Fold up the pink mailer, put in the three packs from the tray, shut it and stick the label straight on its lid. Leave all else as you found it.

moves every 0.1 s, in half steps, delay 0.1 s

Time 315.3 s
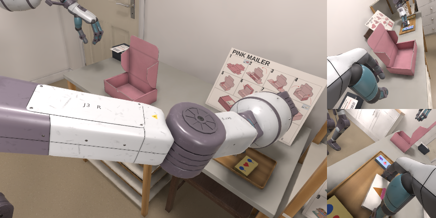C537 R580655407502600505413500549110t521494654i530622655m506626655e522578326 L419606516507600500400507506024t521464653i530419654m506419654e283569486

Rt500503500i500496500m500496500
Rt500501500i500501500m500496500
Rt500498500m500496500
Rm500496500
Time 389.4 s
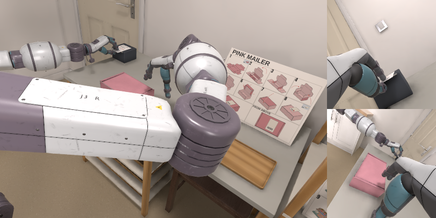C537 R505623454491599510434487574119t522486652i530629654m505630655e525568320 L435643577550561561461579453007t521452654i530425655m506424654e304623467

Lt501489496i499509497m500503499
Lt502485494i499513496m500506498
hold
Li500513496
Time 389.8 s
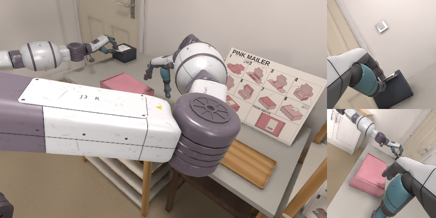C537 R505623454491599510434487574119t522486652i530629654m505630655e525568320 L435642577550561562461579453000t521447651i530426655m506425654e304623467

Lt502490496m500505498
hold
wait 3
Lt501491497
hold
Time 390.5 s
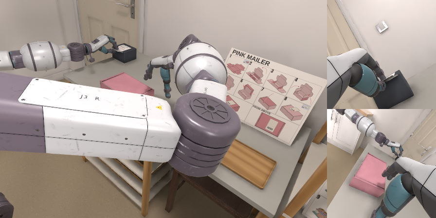C537 R505623454491599510434487574119t522486652i530629654m505630655e525568320 L435642578550561562462580453000t522446651i530427655m506426654e304624467

hold
L502506500
L504498504
L507488509500500500500
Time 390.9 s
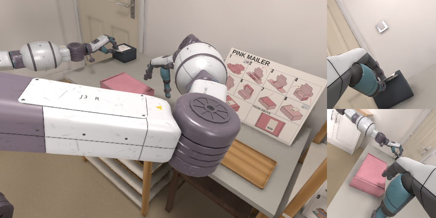C537 R505623454491599510434487574119t522486652i530629654m505630655e525568320 L435642578550561562462579453000t521446651i530427655m506426654e304624467

L511480513502500498500
L511480513
L511476513502500498500
L511470513
